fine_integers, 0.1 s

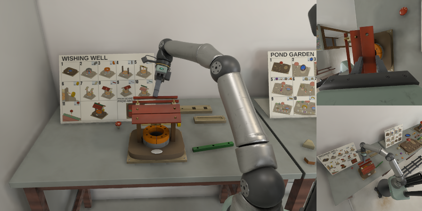R 529 -289 1124, -3 60 -80, 40 -73 -56, 38. Camera 71 585 1611, 40 -78 -48, -89 -45 -1
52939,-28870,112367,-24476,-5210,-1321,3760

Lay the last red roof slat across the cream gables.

52873,-28633,111731,-24380,-5170,-1278,2560
